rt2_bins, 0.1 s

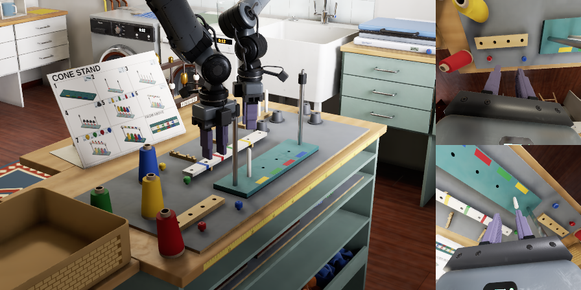R 235 83 177, 1 1 -100, -71 70 0, 32. L 181 319 186, 0 0 -100, -25 -97 0, 33. Base. Camera -615 1397 742, 55 -75 -37, -81 -59 -1

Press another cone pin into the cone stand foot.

0 138 112 129 128 128 130 169 128 128 128 128 128 128 165 128 128 128
